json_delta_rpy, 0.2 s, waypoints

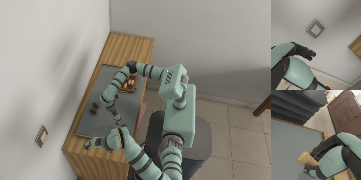R 411 1 76, 4 -3 -100, -74 67 -5, 17, tips 13 23 105, 18 52 106, 4 53 106. L 404 355 454, 0 0 -100, -100 0 0, 81, tips 13 10 103, 18 -89 104, 3 -90 105. Base. Camera 242 696 1367, 6 -60 -80, -98 -18 7

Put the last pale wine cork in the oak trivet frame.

{"right": {"position": {"x": 5.5, "y": -46.3, "z": 0.1}, "rotation": {"roll": -2.0, "pitch": -1.8, "yaw": -18.6}, "grip": 0.03, "thumb": {"thumb_x": 1.0, "thumb_y": 10.1, "thumb_z": -2.6}, "index": {"index_x": -0.4, "index_y": -7.1, "index_z": -2.0}, "middle": {"middle_x": 0.1, "middle_y": -3.4, "middle_z": -1.1}}, "left": {"position": {"x": -0.1, "y": -0.6, "z": 0.3}, "rotation": {"roll": 0.2, "pitch": 0.0, "yaw": 0.0}}}
